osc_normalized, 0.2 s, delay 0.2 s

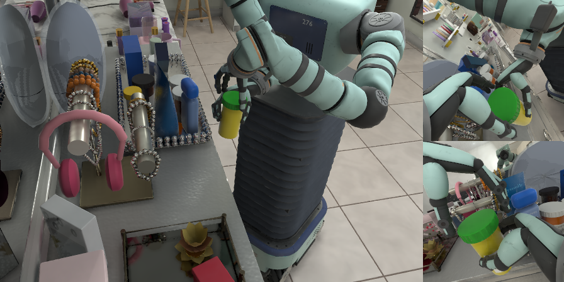R 484 52 118, 79 45 -42, 49 -87 1, 42, tips 8 11 104, 19 64 105, 4 68 105. L 482 50 173, -2 1 -100, 36 93 0, 77, tips 12 7 104, 18 -83 106, 4 -82 105. Camera 1097 476 648, -61 -48 -63, -64 77 3

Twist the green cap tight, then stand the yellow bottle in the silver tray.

[0.000, 0.000, 0.000, 0.000, 0.000, 0.000, 0.33, 0.011, 0.000, 0.000, 0.000, 0.000, 0.000, 0.000, 0.000, 0.000, 0.002, 0.022, 0.131, 0.000, 0.000, 0.000, -0.96, 0.000, 0.000, 0.000, 0.000, 0.000, 0.000, 0.000, 0.000, 0.000]
